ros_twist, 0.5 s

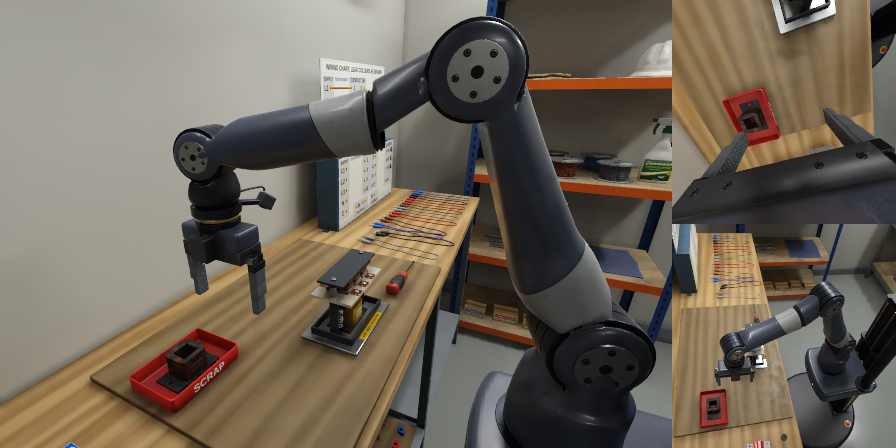R 551 113 187, 0 0 -100, -100 5 0, 110. Base. Camera 194 477 489, 39 -85 -36, -91 -42 -1

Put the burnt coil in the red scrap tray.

finished: true
